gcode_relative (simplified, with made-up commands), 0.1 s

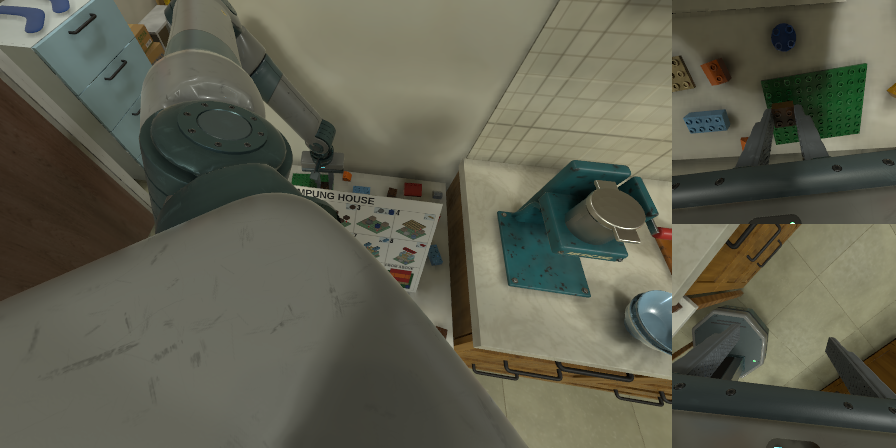R 443 -358 311, 0 0 -100, 0 -100 0, 128. L 348 598 48, 7 11 -99, -83 55 0, 31. Base. Head 60 61. Camera 86 59 833, 24 43 -87, 87 -50 0

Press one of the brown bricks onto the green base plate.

T2 G91 G1 X-0.3 Y0.5 Z-1.0 A0.0 B0.0 C0.0 S0.2
